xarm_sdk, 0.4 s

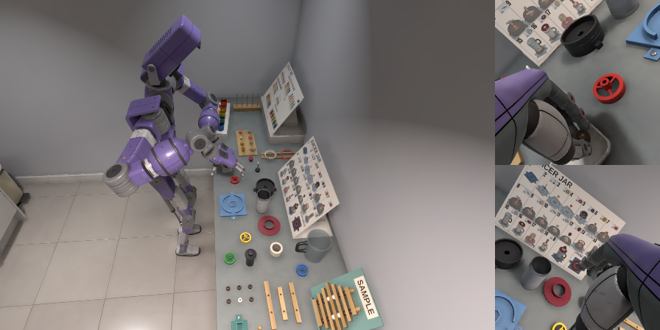R 292 -390 1193, 0 0 -100, 100 0 0, 96, tips 15 -12 123, 21 106 124, 4 106 125, -13 107 122. L 298 -66 904, 0 0 -100, -94 34 0, 11, tips 15 -34 125, 24 -59 126, 6 -61 125, -10 -41 61. Base. Camera 267 -1187 2070, 9 69 -72, 100 -9 4
right.set_servo_cartesian([292.0, -390.2, 1192.7, -179.9, 0.0, 89.9])
right.set_gripper_position(850)
right.move_thumb(15.0, -12.0, 123.1)
right.move_index(21.1, 105.6, 124.2)
right.move_middle(4.0, 106.3, 125.3)
right.move_ring(-12.5, 106.7, 121.6)
left.set_servo_cartesian([297.9, -65.6, 903.8, -179.9, 0.0, -109.9])
left.set_gripper_position(101)
left.move_thumb(15.0, -33.6, 125.1)
left.move_index(24.3, -59.1, 125.7)
left.move_middle(6.4, -60.9, 125.4)
left.move_ring(-9.8, -40.9, 60.9)
base.move(0.0, 0.0, 0.0)

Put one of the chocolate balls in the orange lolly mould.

right.set_servo_cartesian([291.8, -389.9, 1192.9, -180.0, 0.0, 89.9])
left.set_servo_cartesian([300.4, -51.6, 926.0, -179.9, 0.0, -109.9])
left.set_gripper_position(0)
left.move_thumb(15.5, -40.0, 123.0)
left.move_index(23.4, -55.9, 124.7)
left.move_middle(6.3, -58.9, 124.8)
left.move_ring(-9.8, -41.9, 59.9)
base.move(0.1, 0.1, 0.0)
